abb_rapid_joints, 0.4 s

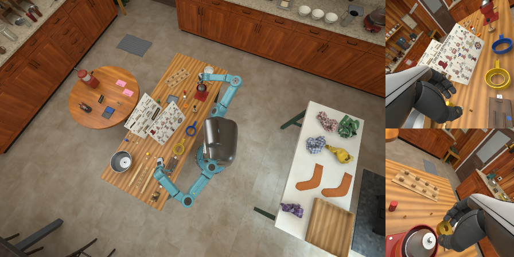R joints 49 132 -58 117 77 -53 70, 269 -640 307, 0 0 -100, 46 -89 0, 27, tips 15 27 124, 24 69 126, 6 68 125. L joints 103 66 -79 104 110 -71 -22, 473 260 338, 0 0 -100, -50 87 0, 28, tips 15 -26 124, 24 -68 125, 6 -68 125. Torso joints 316. Base. Camera 142 355 1762, 8 -30 -95, -99 -17 -3
T_ROB_R: MoveAbsJ [49.4,132.1,-58.0,117.4,77.4,-52.8,70.5], vmax, fine, tool0;
T_ROB_R: g_MoveTo 27.1;
T_ROB_R: Set_thumb [14.8,26.5,124.3];
T_ROB_R: Set_index [24.1,69.2,125.5];
T_ROB_R: Set_middle [6.4,68.1,125.1];
T_ROB_L: MoveAbsJ [102.5,66.1,-78.8,103.7,109.9,-71.0,-21.7], vmax, fine, tool0;
T_ROB_L: g_MoveTo 27.5;
T_ROB_L: Set_thumb [15.3,-25.6,124.4];
T_ROB_L: Set_index [24.2,-67.8,125.0];
T_ROB_L: Set_middle [6.5,-68.4,125.1];
Set_torso [315.5];
Set_base [0.0,0.0,0.0];

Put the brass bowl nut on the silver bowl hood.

T_ROB_R: MoveAbsJ [49.3,132.1,-57.9,117.5,77.4,-52.9,70.5], vmax, fine, tool0;
T_ROB_R: g_MoveTo 12.5;
T_ROB_R: Set_thumb [16.1,35.3,122.5];
T_ROB_R: Set_index [22.8,64.1,124.5];
T_ROB_R: Set_middle [6.3,64.5,124.3];
T_ROB_L: MoveAbsJ [102.5,66.2,-78.7,103.8,109.9,-70.9,-21.6], vmax, fine, tool0;
Set_base [-5.5,-6.4,-0.9];
